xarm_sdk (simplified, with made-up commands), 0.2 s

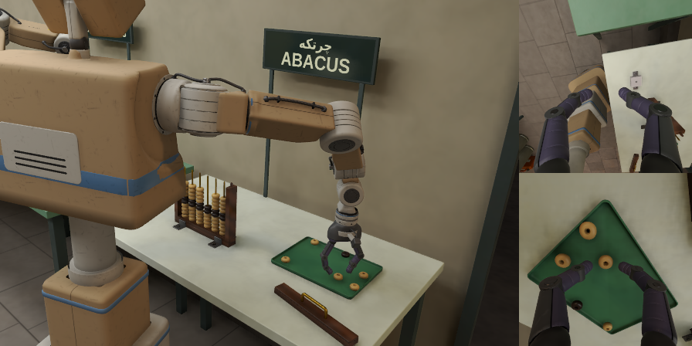R 342 -539 38, 0 1 -100, -48 87 1, 39, tips 0 -28 146, 0 28 147. L 359 327 284, 0 0 -100, 89 -45 0, 39, tips 0 28 146, 0 -28 147. Base. Camera -742 -667 712, 88 31 -35, 34 -94 4
right.set_servo_cartesian([341.7, -539.5, 38.5, 179.6, -0.1, -151.0])
right.set_gripper_position(262)
right.move_thumb(0.0, -27.7, 145.7)
right.move_index(0.0, 27.8, 147.1)
left.set_servo_cartesian([358.9, 327.0, 284.2, -179.9, 0.1, 63.4])
left.set_gripper_position(264)
left.move_thumb(0.0, 28.2, 145.9)
left.move_index(0.0, -27.6, 147.1)
base.move(0.0, 0.0, 0.0)

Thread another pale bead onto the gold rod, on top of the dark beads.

right.set_servo_cartesian([342.1, -539.0, 34.8, 180.0, 0.1, -151.1])
right.set_gripper_position(263)
right.move_thumb(0.0, -27.6, 145.7)
right.move_index(0.0, 27.7, 147.2)
left.set_servo_cartesian([358.5, 327.3, 284.3, -179.9, 0.1, 63.3])
left.move_thumb(0.0, 27.5, 146.0)
left.move_index(0.0, -27.7, 147.0)
